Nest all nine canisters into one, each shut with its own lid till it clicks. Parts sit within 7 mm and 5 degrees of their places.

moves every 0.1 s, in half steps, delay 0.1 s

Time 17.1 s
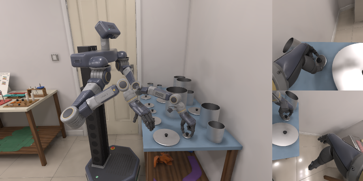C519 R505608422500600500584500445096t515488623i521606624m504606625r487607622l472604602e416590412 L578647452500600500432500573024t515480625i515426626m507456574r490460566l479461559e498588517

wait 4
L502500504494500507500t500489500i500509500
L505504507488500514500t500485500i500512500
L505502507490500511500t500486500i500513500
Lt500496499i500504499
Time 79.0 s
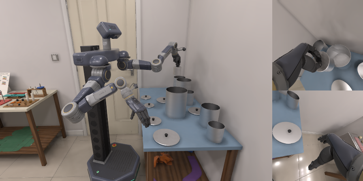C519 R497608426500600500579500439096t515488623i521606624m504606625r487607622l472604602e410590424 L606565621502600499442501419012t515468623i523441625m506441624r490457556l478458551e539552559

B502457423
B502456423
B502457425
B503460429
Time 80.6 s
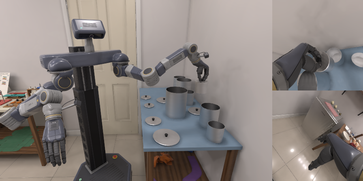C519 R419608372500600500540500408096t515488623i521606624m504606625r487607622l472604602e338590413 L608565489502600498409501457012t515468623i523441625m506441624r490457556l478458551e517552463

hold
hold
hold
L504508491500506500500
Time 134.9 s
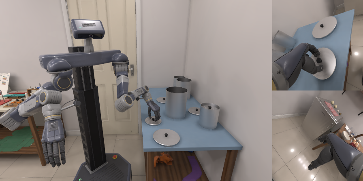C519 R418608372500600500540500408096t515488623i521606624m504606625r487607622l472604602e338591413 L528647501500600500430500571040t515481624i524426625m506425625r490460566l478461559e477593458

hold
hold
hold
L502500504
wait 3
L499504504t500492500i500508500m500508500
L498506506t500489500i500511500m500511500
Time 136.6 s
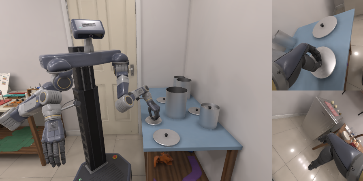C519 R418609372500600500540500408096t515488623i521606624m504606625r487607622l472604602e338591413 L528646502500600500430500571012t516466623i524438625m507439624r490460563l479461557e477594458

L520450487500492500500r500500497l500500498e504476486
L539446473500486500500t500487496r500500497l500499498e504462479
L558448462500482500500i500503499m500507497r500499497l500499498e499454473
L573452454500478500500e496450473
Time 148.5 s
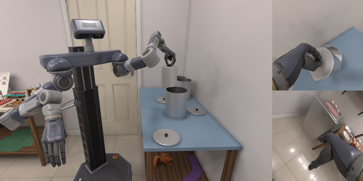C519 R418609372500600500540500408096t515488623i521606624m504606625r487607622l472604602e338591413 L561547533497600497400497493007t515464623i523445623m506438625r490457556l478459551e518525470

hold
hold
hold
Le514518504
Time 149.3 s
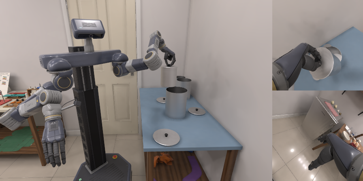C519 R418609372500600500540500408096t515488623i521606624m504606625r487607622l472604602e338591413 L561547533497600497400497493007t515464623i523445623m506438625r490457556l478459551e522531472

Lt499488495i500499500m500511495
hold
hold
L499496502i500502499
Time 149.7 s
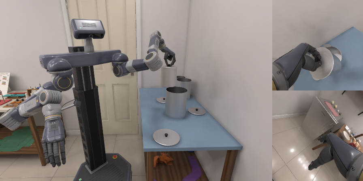C519 R418609372500600500540500408096t515488623i521606624m504606625r487607622l472604602e338591413 L561547533497600497400497493008t515464623i523445623m507438625r490457556l478459551e523531472

B497504499
B491511496
B484520493
B478528491
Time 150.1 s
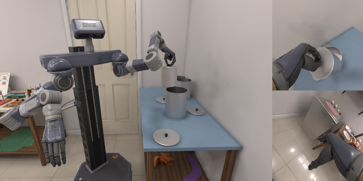C519 R418609373500600500539500408096t515488623i521606624m504606625r487607622l472604602e338591416 L561546533497600497400497494007t515465623i523445623m507438624r490457556l478459551e523531474

B472535489
L502498508500502500500 B467541487
Lt500487495i499500500 B464545485
B461549484
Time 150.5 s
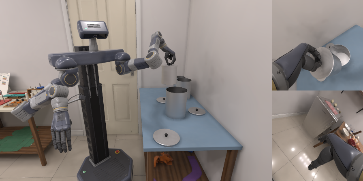C519 R417609393500600500536500407096t515488623i521606624m504606625r487607622l472604602e338591437 L565547549497600497400497497007t515465623i523446623m507438624r490457556l478459551e525531490

B460551483
B459551483
B460550483
B462549484
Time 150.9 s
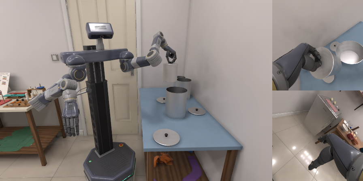C519 R416608421500600500531500405096t515488623i521606624m504606625r487607622l472604602e339591469 L572546569497600498400497503008t516464623i522445623m507438624r490457556l478459551e528531512

B465545485
B468539487
Li501500500m499512494 B473533489
B479527491
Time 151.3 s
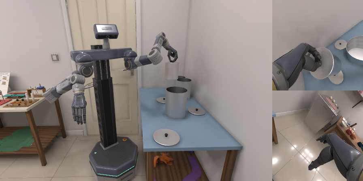C519 R416608447500600500527500404096t515488623i521606624m504606625r487607622l472604602e342591498 L580547587497600498400497508008t516464623i522445623m507438624r490457556l478459551e533531532

B485519494
B492510497
Lt500488496i499502499m499511495
hold
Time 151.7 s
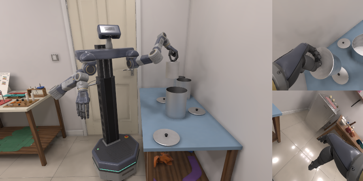C519 R417608458500600499525500403096t515488623i521606624m504606625r487607622l472604602e344591510 L583547595496600498401497510008t516464623i523445623m507438624r490457556l478459551e535531540

Lt499488496i500501500
hold
hold
hold
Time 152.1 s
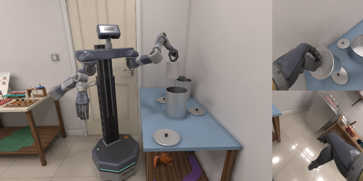C519 R416609457500600500525500403096t515488623i521606624m504606625r487607622l472604602e344591510 L582546594497600498401497510007t516464623i523445623m507438624r490457556l478459551e535531540

hold
hold
L497496501e495494498
L498496504e491488496
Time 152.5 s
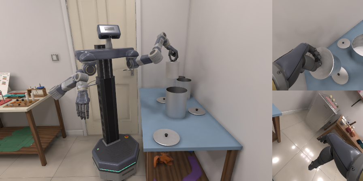C519 R417609458500600500525500403096t515488623i521606624m504606625r487607622l472604602e344591510 L582547595497600498400497509007t516464623i523445623m507438624r490457556l478459551e535531540

L500496509500498500500e490484498
L502498514500496500500i500499500e493484501
L508498521500492500500e504492506
L513500530500488500500
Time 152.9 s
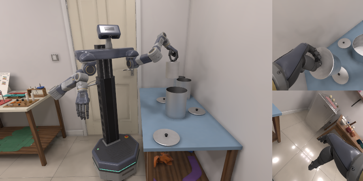C519 R417609458500600500525500403096t515488623i521606624m504606625r487607622l472604602e344591510 L583547596497600498400497508007t516464623i523445623m507438624r490457556l478459551e533528540

L520502544500484500500i499502499
L525504557501480498500
L530506570501476498500i500501500m499511495
L535508579500472500500
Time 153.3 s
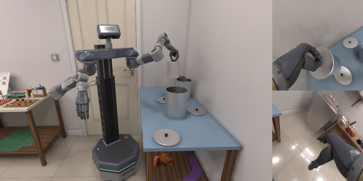C519 R417609457500600500525500403096t515488623i521606624m504606625r487607622l472604602e344591510 L587548605497600497400497496007t516465623i522445623m507438624r490457556l478459551e539528545

L538508585500470500500
L539508588501468498500
L540508591501466498500
L540508591501466498500
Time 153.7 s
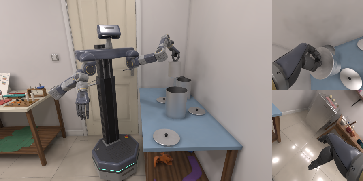C519 R417608458500600500525500403096t515488623i521606624m504606625r487607622l472604602e344591511 L596551623497600497403496474007t516464623i523445623m506438624r490457556l478459551e549530556

L540506592501466498500e540526566
L540506592501466498500e541538575
L542508591501468498500e536542580
L540510591501468498500e526526575
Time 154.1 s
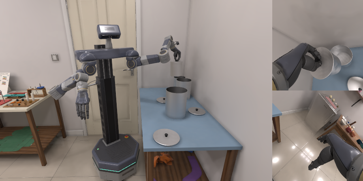C519 R417609458500600500525500403096t515488623i521606624m504606625r487607622l472604602e344591510 L606553643498600496413496450007t516464623i523445623m506438624r490457556l478459551e558536572

L539510590501466498500e519522579
L539512590501466498500e515526584
L536512586503468499500
L535512579501470498500
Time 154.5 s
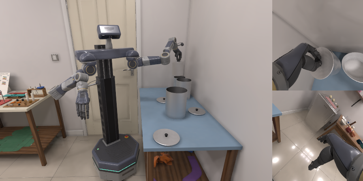C519 R417608458500600500525500403096t515488623i521606624m504606625r487607622l472604602e344591510 L616557663499600496429496430007t516464623i523445623m506438624r490457556l478459551e563542590

L531512569501474498500
L524508559501478498500
L517502545501484498500t498488496
L511500534501488498500
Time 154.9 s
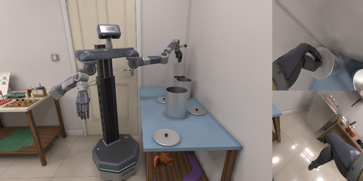C519 R417608458500600500525500403096t515488623i521606624m504606625r487607622l472604602e344591511 L623561678500600495444496417007t516464623i523445623m506438624r490457556l478459551e562542606

L506498520503492499500
L502496510503496499500
L498494504501498498500
hold
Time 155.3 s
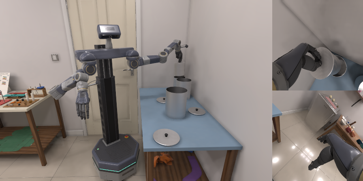C519 R417608458500600500525500403096t515488623i521606624m504606625r487607622l472604602e344591510 L626562683500600496449497414007t516464623i523445623m506438624r490457556l478459551e561541612

hold
hold
hold
hold
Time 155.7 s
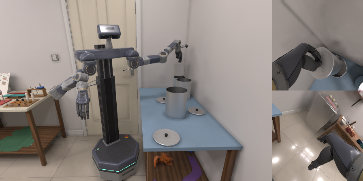C519 R417608458500600500525500403096t515488623i521606624m504606625r487607622l472604602e344591510 L626562684501600496450497414007t516464623i523445623m506438624r490457556l478459551e561541612

L495494498
hold
hold
hold
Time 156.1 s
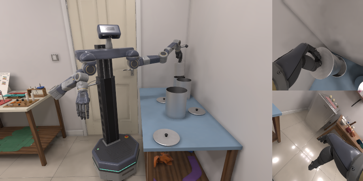C519 R417608458500600500525500403096t515488623i521606624m504606625r487607622l472604602e344591510 L625562683501600496450497414007t516464623i523445623m506438624r490457556l478459551e561541612

hold
L500494496501500503500
L505496489500500504500
L507498484500500504500
L507500484500500504500
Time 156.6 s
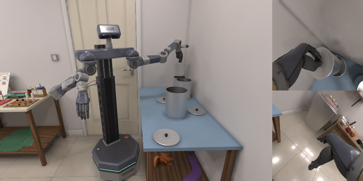C519 R417608458500600500525500403096t515488623i521606624m504606625r487607622l472604602e344591510 L626562682499600496450496414007t516464623i523445623m506438624r490457556l478459551e561541612

L504502486500500504500
L502504490
L501508494
L499514497
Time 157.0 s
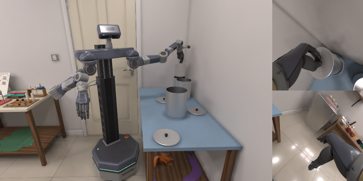C519 R417608458500600500525500403096t515488623i521606624m504606625r487607622l472604602e344591510 L628564679496600497450495414007t516464623i523445623m506438624r490457556l478459551e561541612

L496522500
L496532500
L496544500
L496556500t497488495e506532481
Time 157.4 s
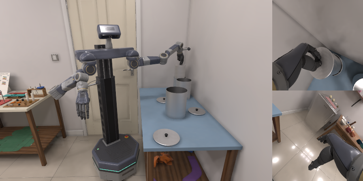C519 R417608458500600500525500403096t515488623i521606624m504606625r487607622l472604602e344591510 L628570679496600496450495414007t516464623i523445623m506438624r490457556l478459551e562545610

L496566500
L496574500
L496578500
L498576499
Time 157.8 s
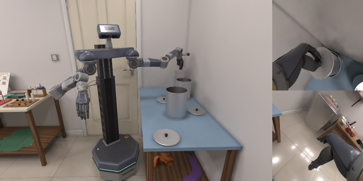C519 R417608458500600500525500403096t515488623i521606624m504606625r487607622l472604602e344590511 L628585679496600496450495414007t515465623i523446623m506438624r490457556l478459551e563554606

L497570501502500501500
L496564500
L496554500
L496546500e498520495
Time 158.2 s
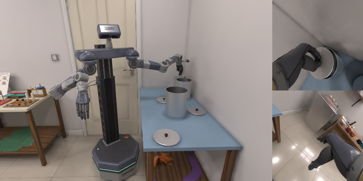C519 R417608458500600500525500403096t515488623i521606624m504606625r487607622l472604602e344590511 L628602679495600497450495414007t515465623i523446623m506438624r490457556l478459551e562564605

L496538500
L497524501
L498512499
L496504498t499488496i499501499
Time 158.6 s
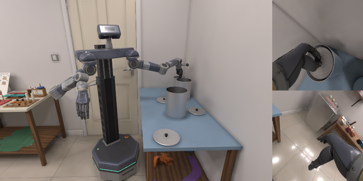C519 R417608458500600500525500403096t515488623i521606624m504606625r487607622l472604602e344591510 L628611679495600497450495414007t515465623i523446623m506438624r490457556l478459551e561568604

L496504500
Lt498488496i500499501
hold
hold
L496508498502500496500t498491497m500508497
